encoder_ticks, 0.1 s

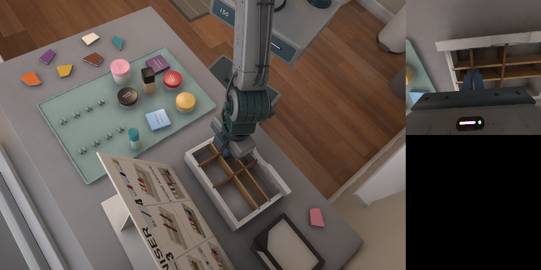R joints -6 50 26 94 -30 43 64, 570 226 45, 1 1 -100, 32 95 1, 4. Torso joints 530. Camera 904 291 721, -44 -18 -88, -60 78 14
1983,2616,2348,3114,1708,2535,2782,4,530

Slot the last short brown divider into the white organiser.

1980,2622,2343,3113,1705,2529,2784,0,530
